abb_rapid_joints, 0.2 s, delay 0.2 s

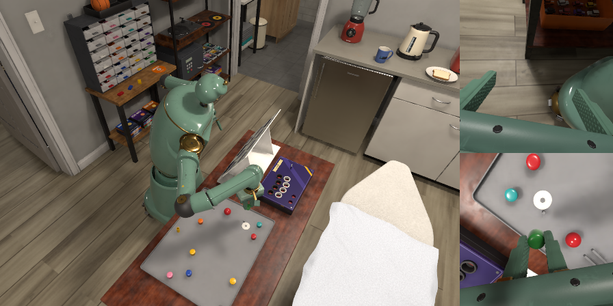R joints 102 88 -60 118 -132 134 -139, 456 -436 832, -1 -1 -100, -86 -50 1, 23. L joints -63 28 31 129 109 -39 -78, 209 352 558, 49 -42 -77, -65 -76 0, 110. Torso joints 81. Base. Camera 403 -1207 1930, -4 71 -71, 100 8 3
T_ROB_R: MoveAbsJ [101.7,87.9,-60.2,117.8,-132.2,134.4,-139.2], vmax, fine, tool0;
T_ROB_R: g_MoveTo 22.6;
T_ROB_L: MoveAbsJ [-62.8,28.1,31.1,128.7,109.1,-38.7,-78.4], vmax, fine, tool0;
T_ROB_L: g_MoveTo 110.0;
Set_torso [81.0];
Set_base [0.0,0.0,0.0];

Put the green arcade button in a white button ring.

T_ROB_R: MoveAbsJ [105.5,70.0,-63.5,107.5,-141.0,139.3,-136.5], vmax, fine, tool0;
T_ROB_R: g_MoveTo 0.2;
T_ROB_L: MoveAbsJ [-62.9,28.0,31.2,128.7,109.3,-38.7,-78.5], vmax, fine, tool0;
Set_base [0.1,0.1,0.0];
